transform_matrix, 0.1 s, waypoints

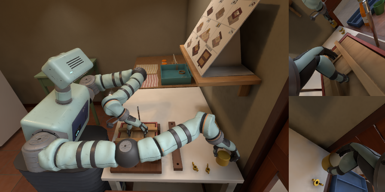R 796 -140 879, 0 0 -100, 97 -25 0, 43, tips 13 12 104, 18 68 106, 3 67 105. L 424 -18 880, 1 -1 -100, -100 0 -1, 67, tips 13 0 105, 17 -79 106, 4 -79 105. Base. Camera 541 -542 1455, -10 83 -55, 99 6 -8
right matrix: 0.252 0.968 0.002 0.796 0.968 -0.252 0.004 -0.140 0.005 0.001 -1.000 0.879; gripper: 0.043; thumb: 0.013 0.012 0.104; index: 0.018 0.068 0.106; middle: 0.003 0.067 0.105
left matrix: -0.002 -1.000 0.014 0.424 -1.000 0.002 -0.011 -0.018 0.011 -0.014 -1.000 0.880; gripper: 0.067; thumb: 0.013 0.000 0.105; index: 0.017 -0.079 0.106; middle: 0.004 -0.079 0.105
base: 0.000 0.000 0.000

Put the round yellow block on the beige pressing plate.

right matrix: 0.270 0.963 0.003 0.780 0.963 -0.270 0.003 -0.135 0.004 0.002 -1.000 0.952; gripper: 0.028; thumb: 0.014 0.025 0.103; index: 0.018 0.057 0.104; middle: 0.003 0.063 0.104
left matrix: -0.002 -1.000 0.014 0.425 -1.000 0.002 -0.011 -0.017 0.011 -0.014 -1.000 0.889; gripper: 0.076; thumb: 0.013 0.005 0.105; index: 0.017 -0.084 0.106; middle: 0.004 -0.085 0.105
base: 0.001 -0.001 0.000
